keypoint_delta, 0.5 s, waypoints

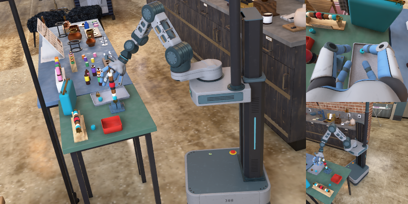R -384 897 1952, -65 71 -28, 18 50 85, 54, tips 0 -36 158, 36 0 158, 0 37 158, -37 0 157. Base. Camera 1013, -6 47 88, 99 12 0

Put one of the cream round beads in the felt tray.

R604405455487497511501503515t500500500i500500500m500500500r500500500 B500500500
